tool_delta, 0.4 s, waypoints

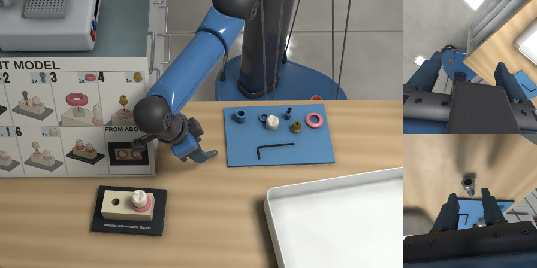R -17 980 534, 38 91 16, -38 0 92, 40. L 644 772 571, 0 100 0, -83 0 -56, 94. Base. Camera 1039, -1 86 51, 100 1 0

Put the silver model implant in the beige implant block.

R517500538500500499500 L500500500 B500500500
